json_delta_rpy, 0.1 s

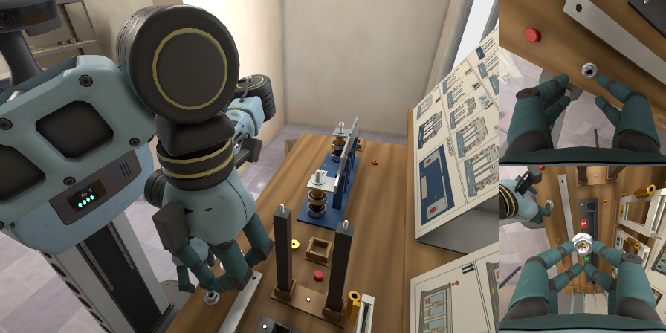R 489 -101 289, -1 0 -100, 100 -7 -1, 20, tips 19 -18 131, 19 18 131, -19 8 128, -19 -8 128. L 340 -11 70, 0 1 -100, 51 -86 -1, 38, tips 18 27 131, 19 -27 131, -19 -27 131, -19 27 131. Base. Camera 621 -241 543, -42 72 -55, 89 45 -10

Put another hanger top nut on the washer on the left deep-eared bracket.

{"right": {"grip": 0.04, "thumb": {"thumb_x": 0.0, "thumb_y": 1.9, "thumb_z": -0.2}, "index": {"index_x": 0.0, "index_y": -2.0, "index_z": -1.0}, "middle": {"middle_x": 0.0, "middle_y": -2.0, "middle_z": 0.0}, "ring": {"ring_x": 0.0, "ring_y": 2.0, "ring_z": 0.0}}, "left": {"position": {"x": -0.1, "y": -2.9, "z": -3.9}}}
